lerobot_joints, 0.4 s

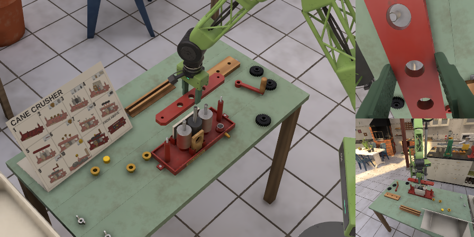R joints 14 32 116 0 32 -69, 730 -167 230, 1 0 -100, 82 -58 0, 50. Torso joints 716. Base. Camera 585 1069 1499, 10 -66 -74, -99 -16 1
{"j1.pos": 14.1, "j2.pos": 32.1, "j3.pos": 115.8, "j4.pos": 0.3, "j5.pos": 31.9, "j6.pos": -69.2, "grip.pos": 48, "t1.pos": 716.1, "forward.pos": 0.0, "left.pos": 0.0, "turn_left.pos": 0.0}

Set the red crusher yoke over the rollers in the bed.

{"j1.pos": 13.5, "j2.pos": 32.2, "j3.pos": 118.7, "j4.pos": 0.0, "j5.pos": 29.2, "j6.pos": -67.8, "grip.pos": 37, "t1.pos": 716.4, "forward.pos": -0.1, "left.pos": 0.0, "turn_left.pos": 0.0}
